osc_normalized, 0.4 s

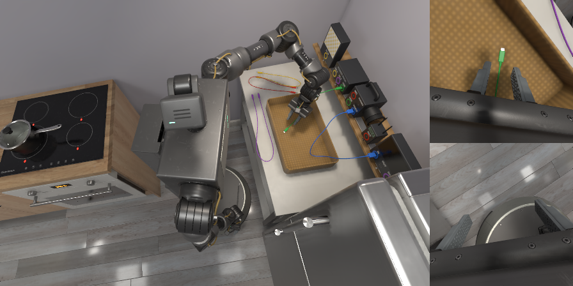R 121 -251 496, -27 -40 -88, -96 11 24, 110. L 454 331 877, -21 -24 -95, -74 67 -1, 36. Base. Camera 198 -327 1968, -13 41 -90, 99 11 -9

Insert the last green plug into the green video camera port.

[0.000, 0.000, 0.000, 0.000, 0.000, 0.000, -1.00, -0.004, 0.016, -0.179, -0.116, 0.105, 0.038, 0.35, 0.000, 0.000, 0.000]
